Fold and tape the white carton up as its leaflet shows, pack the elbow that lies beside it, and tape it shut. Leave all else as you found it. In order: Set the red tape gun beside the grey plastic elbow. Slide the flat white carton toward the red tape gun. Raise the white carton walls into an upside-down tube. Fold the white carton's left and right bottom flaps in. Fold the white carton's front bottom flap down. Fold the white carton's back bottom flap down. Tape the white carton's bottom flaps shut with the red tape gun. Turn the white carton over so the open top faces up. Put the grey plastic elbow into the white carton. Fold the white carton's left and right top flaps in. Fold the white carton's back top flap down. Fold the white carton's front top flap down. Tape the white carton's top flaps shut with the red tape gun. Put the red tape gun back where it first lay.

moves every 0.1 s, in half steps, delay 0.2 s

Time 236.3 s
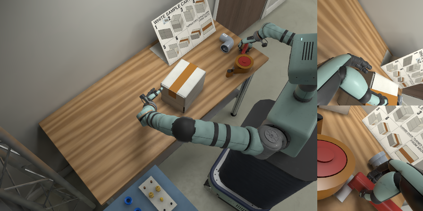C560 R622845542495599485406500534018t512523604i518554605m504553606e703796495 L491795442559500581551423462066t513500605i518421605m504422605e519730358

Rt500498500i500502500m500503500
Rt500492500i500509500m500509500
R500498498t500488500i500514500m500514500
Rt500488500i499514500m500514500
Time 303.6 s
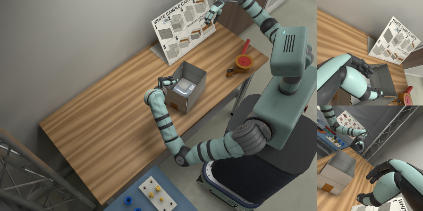C560 R563774533480593471427466441035t513516604i518563605m503563605e639778525 L512789454583521551553445436035t512484605i518437605m503437606e521802358

R513488520505482509500 L509484518518516527500
L511484518518516525500
L511484518520516525500
L511484518520516527500
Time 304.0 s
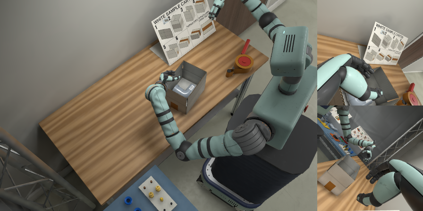C560 R567771540476592469445461426035t513516604i518563605m503563605e635770527 L514787459584532544553466423035t512484605i518437605m503437606e523803365

L511484518518516527500
L511482518518516525500
L509484518518516525500
L512484516518516527500e507498533
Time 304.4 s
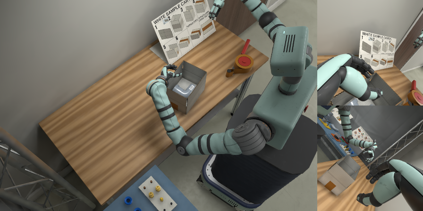C560 R567771540477592469445462426035t513516604i518563605m503563605e635770527 L517784463582543538547488413035t512484605i518437605m503437606e523802371

L512484516518516527500
L511484518518516525500
L511482518518516527500
L512484516518516527500
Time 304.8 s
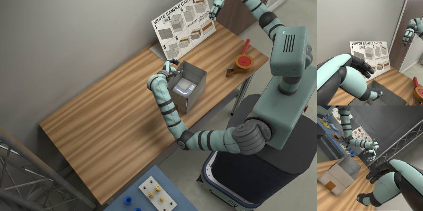C560 R567771540477592469445462426035t513516604i518563605m503563605e635770527 L519782467576554535536509407035t512484605i518437605m503437606e525802378

L512484516518516525500
L512484516518516525500
L512484516520516527500
L512484516520516527500
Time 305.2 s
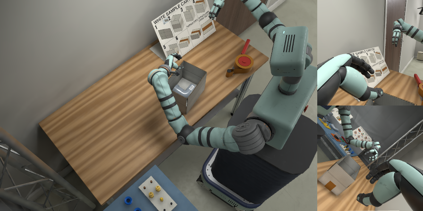C560 R567771540477592470445462426035t513516604i518563605m503563605e635770527 L521779472569564534520528406035t512484605i518437605m503437606e525800383

L512484514518516525500e510490530
L512484514518516525500
L514486516518516527500e499484520
L514484516518516527500e490480513
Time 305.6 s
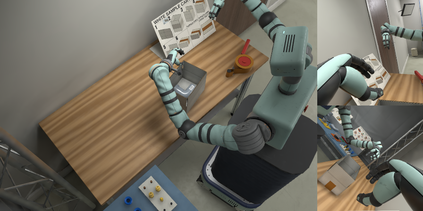C560 R567771540477592470445462426035t513516604i518563605m503563605e635770527 L523776476559572536501543410035t512484605i518437605m503437606e527798389

L510484514518516527500e494482515
L510484514518516525500e501484520
L512486516518516525500e498482516
L514484516518516527500e492478511
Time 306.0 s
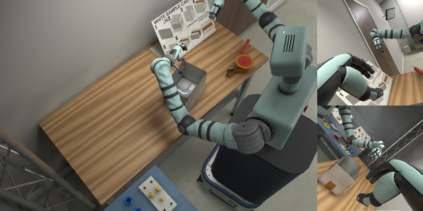C560 R567771540477592469445462426035t513516604i518563605m503563605e635770527 L525774480548579539480553418035t512484605i518437605m503437606e526794393

L512486514518516527500e496480514
L512486512519514523500e498482514
L507490507512508514500e497488508
L502494500
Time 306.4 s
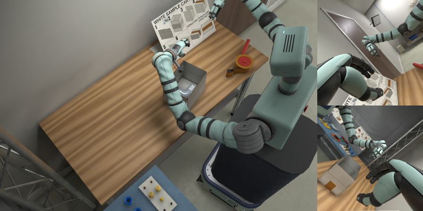C560 R567771540477592469445462426035t513516604i518563605m503563605e635770527 L527771485537581545459558429035t512484605i518437605m503437606e525790396

hold
L501496496500500500500
hold
hold
R501498494 L501498494
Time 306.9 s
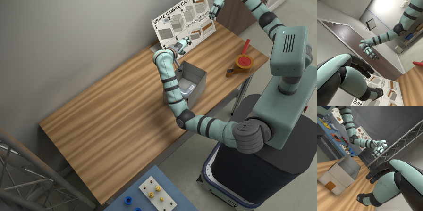C560 R567771540477592469445462426035t513516604i518563605m503563605e635770527 L528770486533581548453558434035t512484605i518437605m503437606e524789397

hold
L499496496
hold
R501496496
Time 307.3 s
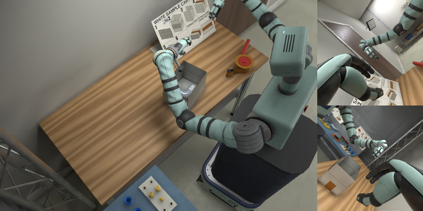C560 R567771540477592470445462426035t513516604i518563605m503563605e636770527 L528771486533581548453558434035t512484605i518437605m503437606e524789396

hold
B498503500
B494511500
B488523500
B481535500
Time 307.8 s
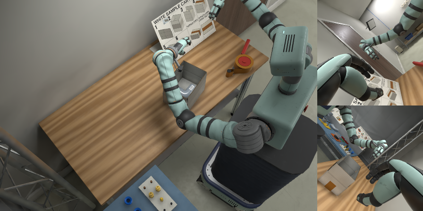C560 R567771539477592469445461426035t513516604i518563605m503563605e635770527 L527771486533581548453558434035t512484605i518437605m503437606e524789396

B476544500
B473549500
B471552501
B471552501
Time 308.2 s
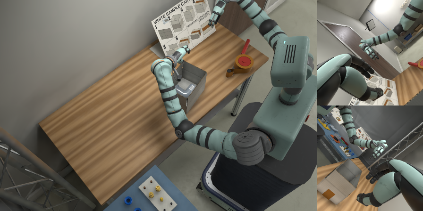C560 R565771523477592469445462426035t513516604i518563605m503563605e634771511 L525771470533581548453558434035t512484605i518437605m503437606e522789379

B473548500
B478541500
B483532500
B489521500
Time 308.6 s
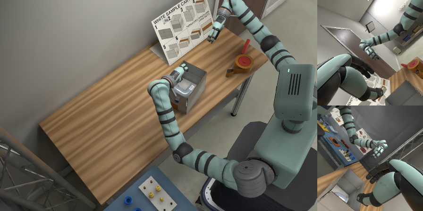C560 R562771497477592470445462426035t513516604i518563605m503563605e630770485 L522770443533581548453558434035t512484605i518437605m503437606e519789355

R503502507498500500500 B495509500
hold
hold
hold
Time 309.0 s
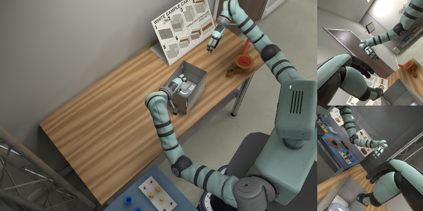C560 R560771485477593470445462426035t513516604i518563605m503563605e628770474 L520770431534581548453559434035t512484605i518437605m503437606e518789344

hold
hold
hold
hold
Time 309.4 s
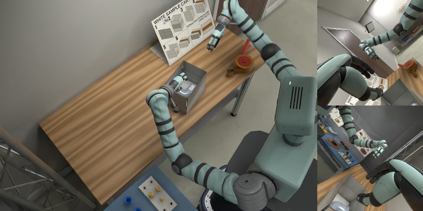C560 R560771487477592469445461426035t513516604i518563605m503563605e629770474 L521770434533581548453558434035t512484605i518437605m503437606e518789343

hold
hold
R501498496 L501498496
R501506494e503502505 L499508496e489504494
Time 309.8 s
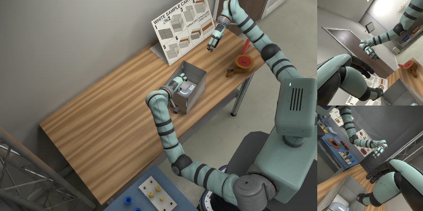C560 R560771487477592469445461426035t513516604i518563605m503563605e629770474 L521770433533581548453558434035t512484605i518437605m503437606e518789344

R499522496e511512510 L499524496e476516488
R498540500e506532511 L498540498e472532487
R498550500498500498500e499552508 L498550500500500498500e474540488
R498550498e493562505 L498550500e475542490
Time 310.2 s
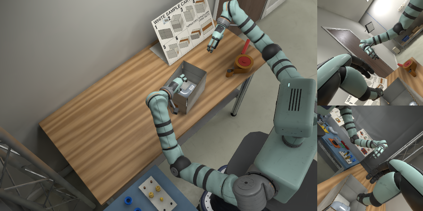C560 R560774486477592469445462426035t513516604i518563605m503563605e630772475 L521773433533581548453558434035t512484605i518437605m503437606e515791342

R501540496e491560507 L501540496e477540494
R503534494e487560506 L503534494500500500500e478540497
R503534494e481564503 L503534494e478538499
R501532496e477564503 L501532496e476536498
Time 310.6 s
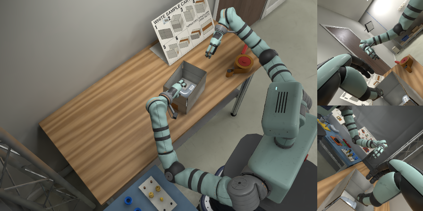C560 R560786487478592468445462426035t513516604i518563605m503563605e630784477 L520785434534581548453558434035t512484605i518437605m503437606e510800339

R498538500500502500500e468572499 L501530496e474536498
R496542501e469568501 L503524496e472530500
R496528499e483542505 L503508494e472516498
Re491512505 L505494495502500502500e484500498
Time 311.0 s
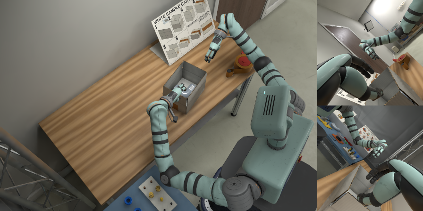C560 R560795487477592469444461427035t513516604i518563605m503563605e626800477 L520793433534581547453558433035t512484605i518437605m503437606e504809338

hold
L503496494
hold
hold
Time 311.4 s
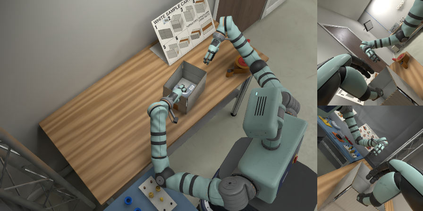C560 R559798487477592469444462427035t513516604i518563605m503563605e625805478 L521794433533581548453558434035t512484605i518437605m503437606e500810337

R486502502501514494500t500495500i500504500m500505500 L493504509492488501500t500505500i500496500m500495500
R473504504505526491500 L489508519486476502500
R469504503507530491500 L491508521483472503500
R467502501507532491500m500501500 L489506521483470505500
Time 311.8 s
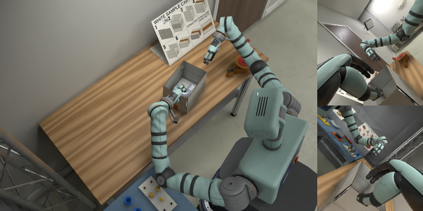C560 R558799488478593470440463429037t513515604i518564605m503564605e624806478 L520795434531583547455556431037t512485605i518436605m503436606e500809337

R467502503507532491500i500501500e472516487 L487508520483470505500
R467504503507532491500 L488508522481470503500
R467504503507532491500 L488508522481470503500
R469504503507532491500 L488506522483470505500
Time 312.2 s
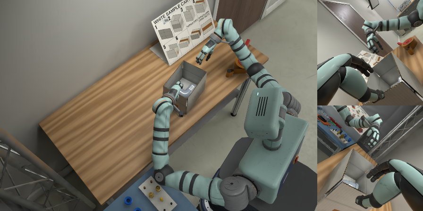C560 R551800489479596480422471444044t513511604i518567605m503568605e620809476 L517797439519589541471545416044t512489605i518433605m503432606e498804338

R469504503505532491500 L491506521483470505500
R469504503507532491500 L491508521483470503500
R467504503507530491500e471506489 L486508522483472503500
R469508501507528493500e472508487 L486508522483472505500
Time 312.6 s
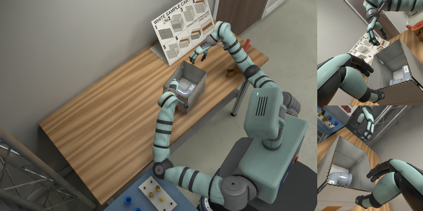C560 R543802491483598489409480463044t513511604i518567605m503568605e616810474 L514800445508595531490531406044t512489605i518433605m503432606e498796343

R480526499505518495500e484520485 L488508522481470505500
R494544497e495532481 L491510521483472505500
R501552496 L496526514491484503500
R498548498 L497544504498494502500
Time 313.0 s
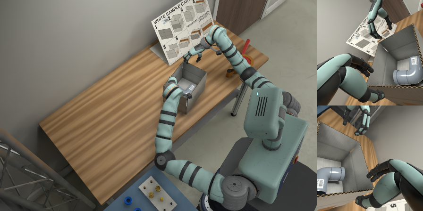C560 R537806492487599496403487481044t513511604i518567605m503568605e612812472 L510803450501598518511518402044t512489605i518433605m503432606e501789351

R490530498 L500554498
R484506501 L498550500
R483496505 L495528503
R485496506 L491506509
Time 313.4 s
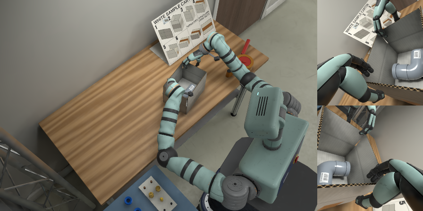C560 R536816492487599496403487481044t513511604i518567605m503568605e612819469 L509812452498599513519514403044t512489605i518433605m503432606e502792353

R485496506 L488498510
R485496506 L488498510
R490498502 L486498510
R496496497 L486496510
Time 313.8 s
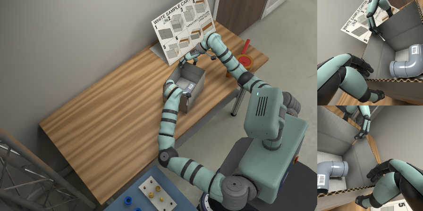C560 R532816494487599496403487481044t513511604i518567605m503568605e609817468 L507816454498599513519513403044t512489605i518433605m503432606e504794354

L491496505
hold
hold
R499496494 L504496501
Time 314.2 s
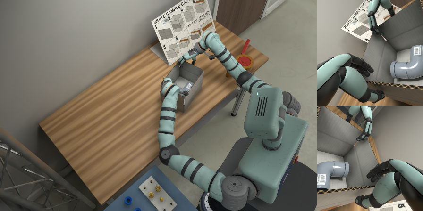C560 R531816495487599497403487481044t513511604i518567605m503568605e607816468 L505816457498599513518514403044t512489605i518433605m503432606e505793356

R495496493t500498500i500503500m500503500 L505496505t500502500i500498500m500498500
R495496493t500496500i500504500m500504500 L503496505t500504500i500496500m500496500
R495496493 L502496502i500496500
R495496493 L500496502
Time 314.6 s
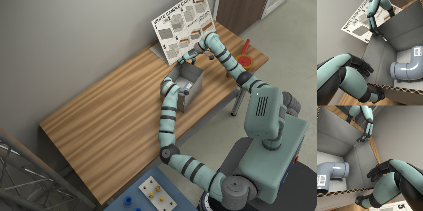C560 R530816494487599497403487481047t513510604i518569605m503569605e607816468 L505816458498599514518514403046t512490605i518432605m503431606e505793357

R495496493 L502496502
R495496491500500502500 L505496505502500500500t501500500
R494494487499500504500 L509496507504500501500
hold
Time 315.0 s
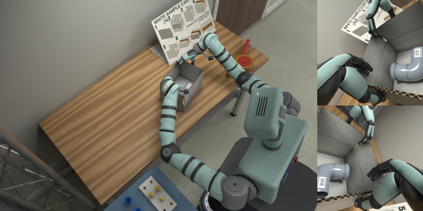C560 R529816493487599497403487481053t512506604i518571605m503571605e606816468 L505816459498599514519514403052t511494604i518429605m503429606e506792358

R499496494t503504501 Lt504497500
Rt505505501 L502496498t505495500
Rt505506501 Lt506495501
R499496494500500502500t504507501i500497500m500498500 L504496499502502500500t505497501i500502500m500502500
R500496486499492508500t504519499i500489499m500494499 L512494502508510501500t504488500i500507500m500504499
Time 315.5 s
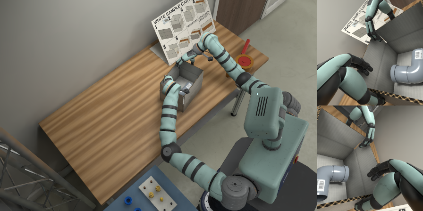C560 R528816492486599496403485481056t509503604i518571605m503571605e606817467 L506816460498599515518515403055t509496604i518429605m503429606e507793359

R499494478496482516500t505532495i499481497m500490498e494516487 L517494505516518502500t504476498i500513499m500507499
R500494476495478517500t507539492i499480496m500490498e490514486 L519496505518520501500t506463494i499519497m500510498
R500496498500502498500t510535493i500488497e496498499 L501496496500500500500t510460493i499517496m500509498
Rt513536492i500491498m500493499 Lt514461493
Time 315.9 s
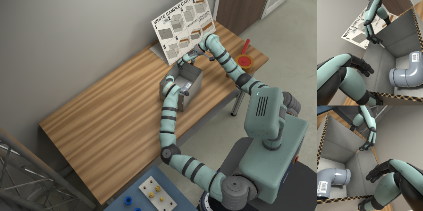C560 R529815491479598493406478473040t502507603i517557604m503564604e606818466 L507815461497598522509522403048t502497603i518439605m503434605e506795357

Rt514534490i500493498m500492499 Lt515462489i500511496m500509498
Rt514532490i500492497m500491498 L510494504t515466489m500509498
Ri500495499m500494499 Lt515468490m500507499
Rt511501502i501516505m500506503 Lt511500503i501483506m500493503
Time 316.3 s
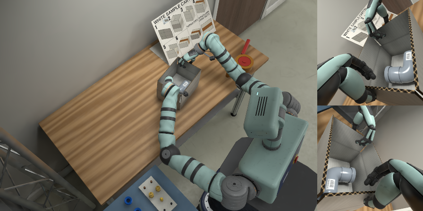C560 R529816493482598495405481475018t499519602i517544600m503554603e607818467 L506816460497598519511519402018t498481602i517456600m504445602e506795357

Rt513495503i501523506m500514504 Lt512508503i501476506m500486503
R494496487500498502500t515493503i500522504m500515503 Lt515509503i501479504m500486503
R497494483499492506500t518499501 L514494504506506499500t519502501m500492501
R496492475496482514500t518503500i500505500m500504500 L521492505512516498500t520497500
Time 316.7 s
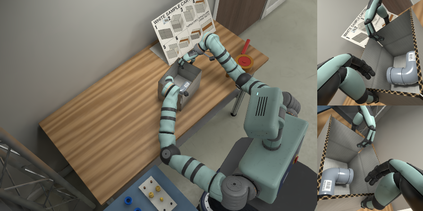C560 R529815492482598495405481475038t503509604i518559605m503560605e606818467 L507815460497598520511520403039t502491604i518440605m503439605e506794357

R495492469493476519500t518509500 L527492506518522499500t519491500
R491494464493476519500t517510501i500499500m500499500 L533494511521522497500t518490500i500501500m500501500
R491498464491476517500t510508502i500497500m500498500 L534496513519522495500t511492502i500503500m500502500
R493504469489476517500t509524502i500490499m500494499 L532502513517522495500t509478502i499510499m500505499
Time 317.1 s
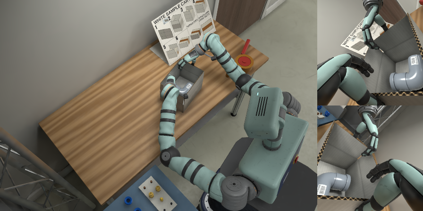C560 R529814488474596490412472463059t505496603i518567605m503567606e606819466 L509814461499596528498528404057t505504603i518434605m503433605e506797356

R492508470490478515500t510539500i499483496m500491497 L528506513517522495500t511462500i499517497m500509498
R490512470490478515500t513549498i499481495m500490497 L528510513519522493500t514453498i499519495m500510497
R486516472488478514500t515540501i500492498m500496499 L526514516519522493500t515461501i500508498m500505499
R484520471486478514500t517546500i500496499m500497500 L525518520518524491500t518455499i500504498m500503499
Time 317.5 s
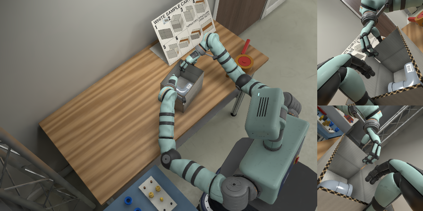C560 R530814485468593481423462449053t496491600i517553603m503559604e606819466 L513814461506593537482538409052t495508600i517447603m503441604e506801355

R495502503500504498500t517543502i501500500m501500500 L495502503498496500500t519454499
Rt517534504i500509502m500506501 Lt519453500
Rt515518503i500520504m500513502 Lt517459497
Rt513512503i500523504m500515502
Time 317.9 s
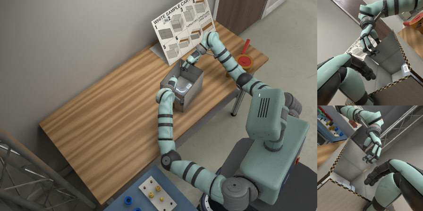C560 R531814486469593481424463446042t497496602i517547601m504556603e606817467 L512814460507593537478537410038t497500602i517454601m503445603e506801354

Rt515514502m500510501
Rt518518502i500507500 Lt516463496
R494502487495498503500t520522502 Lt516463496
Rt522524501
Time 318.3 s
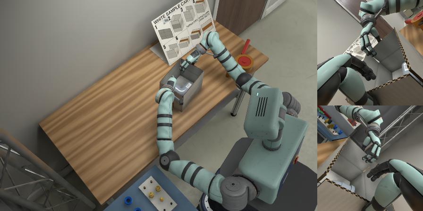C560 R531814486468593480425463446065t499493602i518570606m504571605e607818467 L511814460507592538479538410035t497498602i517454600m503445602e505801353

Rt523527500
Rt522530498
R490502484t520532496
Rt518533495
